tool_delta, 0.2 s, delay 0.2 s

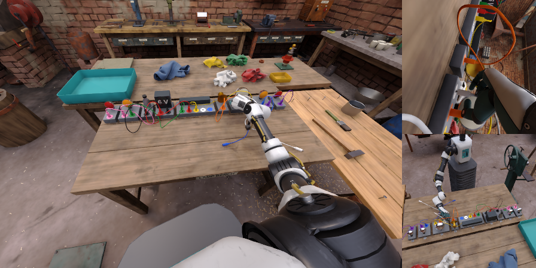R 244 529 694, 20 46 87, -95 -13 29, 12, tips 16 27 107, 17 65 108, 7 44 69, -10 41 60, -22 40 54. Base. Camera 1390, 2 78 63, 100 -3 0

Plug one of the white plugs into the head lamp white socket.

R493500495497500506498t501502500i500500500m500500505r500499505l500499504 B500500500
